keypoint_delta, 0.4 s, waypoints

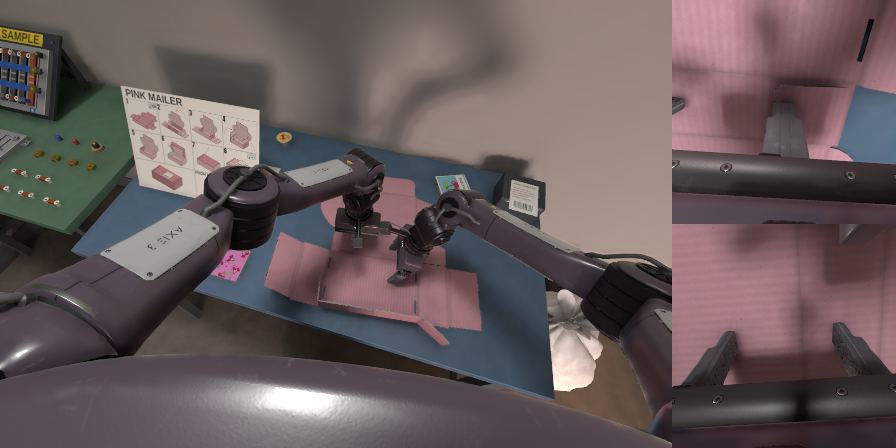R 155 744 349, -26 96 4, 14 0 99, 90. L 54 734 413, 0 100 0, -99 0 16, 0. Base. Head 7 57. Camera 1541, 0 84 54, 100 0 0

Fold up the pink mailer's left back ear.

R501511497503501495503501504 L502498469463499510540499497 B500500500 E501500
